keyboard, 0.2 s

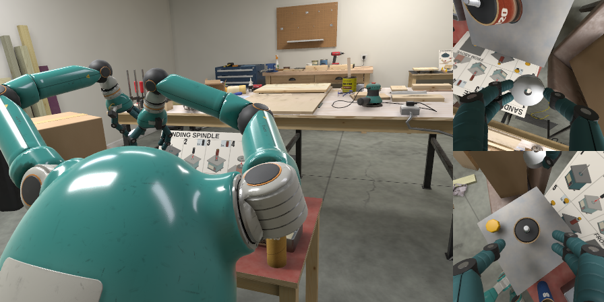R -260 288 1050, -28 89 37, 80 0 60, 76, tips 0 -47 146, 12 46 147, -12 46 147. L -340 266 1189, 25 91 33, -96 20 18, 46, tips 0 32 145, 12 -32 147, -12 -31 147. Base. Camera 1279, -2 29 96, 100 6 0

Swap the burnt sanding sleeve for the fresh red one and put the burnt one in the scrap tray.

R> a1 f5 w2 x8 thumb 0 4 0 index 0 -5 0 middle 0 -5 0 L> x15
